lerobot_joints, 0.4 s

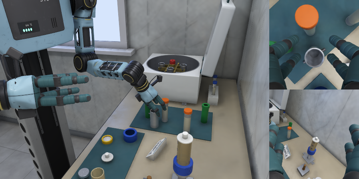R joints 60 71 -77 108 -5 30 149, 518 -133 401, 40 91 -10, 89 -36 29, 112, tips 19 -66 131, 19 66 131, -19 66 131, -19 -66 131. L joints -4 -8 -2 103 -35 -88 157, 427 289 100, 18 45 -88, 93 -36 0, 49, tips 19 32 131, 19 -33 131, -19 -33 131, -19 32 131. Torso joints 836. Base. Camera 903 -361 602, -61 65 -45, 75 66 -5
{"right_j1.pos": 59.9, "right_j2.pos": 71.2, "right_j3.pos": -76.8, "right_j4.pos": 107.5, "right_j5.pos": -5.0, "right_j6.pos": 29.6, "right_j7.pos": 149.4, "right_grip.pos": 100, "right_thumb_x.pos": 18.6, "right_thumb_y.pos": -65.8, "right_thumb_z.pos": 131.2, "right_index_x.pos": 18.6, "right_index_y.pos": 65.7, "right_index_z.pos": 131.2, "right_middle_x.pos": -18.6, "right_middle_y.pos": 65.7, "right_middle_z.pos": 131.2, "right_ring_x.pos": -18.6, "right_ring_y.pos": -65.7, "right_ring_z.pos": 131.2, "left_j1.pos": -3.6, "left_j2.pos": -8.5, "left_j3.pos": -1.8, "left_j4.pos": 102.8, "left_j5.pos": -35.3, "left_j6.pos": -88.0, "left_j7.pos": 157.1, "left_grip.pos": 43, "left_thumb_x.pos": 18.5, "left_thumb_y.pos": 32.2, "left_thumb_z.pos": 131.1, "left_index_x.pos": 18.6, "left_index_y.pos": -32.6, "left_index_z.pos": 131.3, "left_middle_x.pos": -18.6, "left_middle_y.pos": -32.6, "left_middle_z.pos": 131.2, "left_ring_x.pos": -18.6, "left_ring_y.pos": 32.4, "left_ring_z.pos": 130.9, "t1.pos": 836.0, "forward.pos": 0.0, "left.pos": 0.0, "turn_left.pos": 0.0}

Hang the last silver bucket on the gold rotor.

{"right_j1.pos": 59.9, "right_j2.pos": 71.2, "right_j3.pos": -76.8, "right_j4.pos": 107.5, "right_j5.pos": -5.0, "right_j6.pos": 29.6, "right_j7.pos": 149.4, "right_grip.pos": 100, "right_thumb_x.pos": 18.6, "right_thumb_y.pos": -65.8, "right_thumb_z.pos": 131.2, "right_index_x.pos": 18.6, "right_index_y.pos": 65.7, "right_index_z.pos": 131.2, "right_middle_x.pos": -18.6, "right_middle_y.pos": 65.7, "right_middle_z.pos": 131.2, "right_ring_x.pos": -18.6, "right_ring_y.pos": -65.7, "right_ring_z.pos": 131.2, "left_j1.pos": -3.7, "left_j2.pos": -8.4, "left_j3.pos": -1.8, "left_j4.pos": 102.6, "left_j5.pos": -35.1, "left_j6.pos": -87.6, "left_j7.pos": 157.2, "left_grip.pos": 43, "left_thumb_x.pos": 18.5, "left_thumb_y.pos": 32.0, "left_thumb_z.pos": 131.1, "left_index_x.pos": 18.6, "left_index_y.pos": -31.7, "left_index_z.pos": 131.3, "left_middle_x.pos": -18.6, "left_middle_y.pos": -32.3, "left_middle_z.pos": 131.2, "left_ring_x.pos": -18.6, "left_ring_y.pos": 32.1, "left_ring_z.pos": 130.9, "t1.pos": 836.0, "forward.pos": 0.0, "left.pos": 0.0, "turn_left.pos": 0.0}
